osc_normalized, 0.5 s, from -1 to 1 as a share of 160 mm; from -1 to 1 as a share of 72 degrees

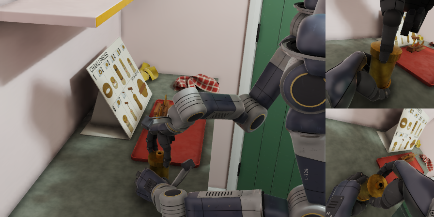R 432 61 913, 0 0 -100, 76 -65 0, 58, tips 15 10 125, 24 83 125, 6 83 125, -10 43 56, -22 42 51. L 429 58 824, 1 -79 -61, -96 17 -23, 58, tips 15 -9 124, 21 -81 125, 4 -85 125, -12 -82 122, -27 -80 109. Base. Camera 121 926 1511, 30 -85 -44, -94 -35 3

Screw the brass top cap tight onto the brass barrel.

[0.005, -0.001, 0.002, 0.001, 0.001, -0.302, 0.09, 0.000, 0.000, 0.000, 0.000, 0.000, 0.000, 0.000, 0.000, 0.000, 0.000, 0.000, 0.000, 0.000, 0.000, 0.000, 0.000, 0.000, 0.000, 0.000, 0.000, 0.000, 0.10, 0.000, -0.006, -0.002, 0.000, 0.000, 0.000, 0.000, 0.000, 0.000, 0.000, 0.000, 0.000, 0.000, 0.000, 0.000, 0.000, 0.000, 0.000]
